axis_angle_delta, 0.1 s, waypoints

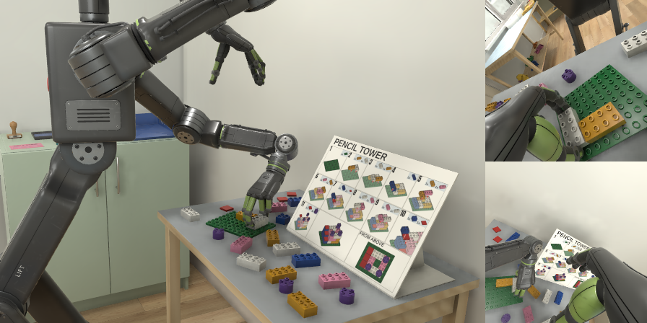R 357 54 427, 0 0 -100, 100 0 0, 96, tips 15 -12 123, 21 106 124, 4 106 125, -13 107 122, -28 104 102. L 440 96 31, -1 0 -100, 80 60 -1, 57, tips 15 -10 124, 23 -82 125, 6 -82 125, -10 -43 56, -22 -41 51. Base. Camera 68 -1175 549, 24 94 -26, 97 -24 3

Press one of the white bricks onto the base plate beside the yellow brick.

right position: 0.0 0.0 0.0
left position: -0.2 0.1 -1.9; rotation: 0.94 0.34 0.03 0.4; gripper: 4.4; thumb: 0.3 -3.7 -0.9; index: -0.2 2.0 -0.3; middle: 0.0 1.9 -0.5; ring: 0.0 0.0 0.0; little: 0.0 0.0 0.0
base: 0.0 0.0 0.0
